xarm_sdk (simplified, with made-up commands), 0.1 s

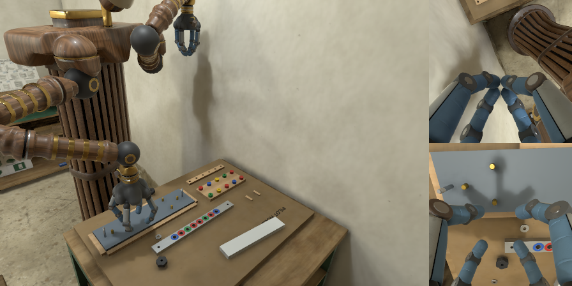R 413 -412 121, 0 0 -100, 94 34 0, 74, tips 0 -47 179, 46 0 179, 0 46 179, -46 0 179. L 290 252 622, 0 0 -100, 0 -100 0, 10, tips 0 14 179, 14 0 178, 0 -15 179, -14 1 178. Base. Camera 961 -1039 867, -32 83 -46, 92 38 4
right.set_servo_cartesian([413.2, -412.4, 121.3, -179.8, -0.1, 109.6])
right.set_gripper_position(324)
right.move_thumb(0.0, -47.5, 179.0)
right.move_index(45.6, -0.3, 178.9)
right.move_middle(-0.3, 46.5, 179.1)
right.move_ring(-46.0, -0.2, 178.9)
left.set_servo_cartesian([290.1, 251.9, 621.6, -179.9, 0.2, 0.0])
left.set_gripper_position(43)
left.move_thumb(0.0, 14.5, 178.9)
left.move_index(14.4, 0.5, 178.5)
left.move_middle(0.0, -15.0, 178.8)
left.move_ring(-14.5, 0.5, 178.4)
base.move(0.0, 0.0, 0.0)

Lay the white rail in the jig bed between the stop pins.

right.set_servo_cartesian([459.6, -390.7, 122.1, -180.1, 0.1, 108.6])
right.set_gripper_position(462)
right.move_thumb(0.0, -64.5, 179.0)
right.move_index(64.5, -0.3, 178.9)
right.move_middle(-0.3, 65.5, 179.1)
right.move_ring(-64.0, -0.2, 178.9)
left.set_servo_cartesian([289.6, 251.9, 621.5, -179.9, 0.1, 0.0])
left.move_index(14.7, 0.4, 178.6)
left.move_middle(0.0, -15.1, 178.8)
left.move_ring(-14.8, 0.4, 178.6)
base.move(-0.1, -0.1, 0.0)
